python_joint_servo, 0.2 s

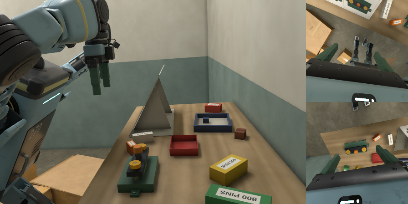R joints 159 42 -91 110 -54 103 -104, 393 -180 1141, 0 0 -100, 7 100 0, 110. L joints 150 44 -75 124 129 -105 88, 324 169 1123, 0 0 -100, 0 -100 0, 110. Torso joints 365. Base. Camera 529 -907 1261, 1 97 -24, 100 -3 -8
right.servo_j([2.775, 0.737, -1.586, 1.924, -0.934, 1.797, -1.811])
right.gripper.move(0.110)
left.servo_j([2.624, 0.763, -1.318, 2.163, 2.256, -1.830, 1.544])
left.gripper.move(0.110)
torso.move(0.365)
base.move(0.000, 0.000, 0.000)

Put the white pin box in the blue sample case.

right.servo_j([2.780, 0.702, -1.619, 1.927, -0.955, 1.749, -1.602])
